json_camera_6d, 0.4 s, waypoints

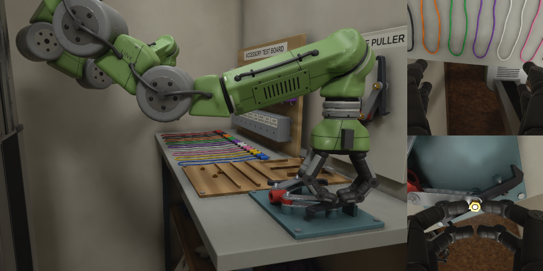R 235 118 553, -1 99 12, 99 2 -13, 13, tips 19 -15 130, 18 15 131, -18 10 129, -18 -10 129. L -136 -80 1205, 1 98 18, 31 17 -94, 126, tips 18 74 147, 18 -74 147, -18 -74 147, -18 74 147. Base. Camera 259, -1 -98 -18
{"right": {"position": [0.235, 0.118, 0.553], "rotation": [0.130, -0.116, 0.985, 0.991, 0.024, -0.128], "gripper": 0.013, "thumb": [0.019, -0.015, 0.130], "index": [0.018, 0.015, 0.131], "middle": [-0.018, 0.010, 0.129], "ring": [-0.018, -0.010, 0.129]}, "left": {"position": [-0.136, -0.080, 1.205], "rotation": [0.951, -0.062, 0.303, 0.309, 0.172, -0.935], "gripper": 0.126, "thumb": [0.018, 0.074, 0.147], "index": [0.018, -0.074, 0.147], "middle": [-0.018, -0.074, 0.147], "ring": [-0.018, 0.074, 0.147]}, "base": [0.000, 0.000, 0.000]}

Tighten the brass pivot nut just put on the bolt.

{"right": {"position": [0.250, 0.117, 0.558], "rotation": [-0.717, -0.056, 0.694, 0.695, -0.135, 0.707], "gripper": 0.015, "thumb": [0.019, -0.015, 0.130], "index": [0.018, 0.016, 0.131], "middle": [-0.018, 0.014, 0.130], "ring": [-0.018, -0.014, 0.130]}, "left": {"position": [-0.135, -0.080, 1.205], "rotation": [0.951, -0.063, 0.303, 0.309, 0.172, -0.935], "gripper": 0.126, "thumb": [0.018, 0.074, 0.147], "index": [0.018, -0.074, 0.147], "middle": [-0.018, -0.074, 0.147], "ring": [-0.018, 0.074, 0.147]}, "base": [0.000, 0.000, 0.000]}
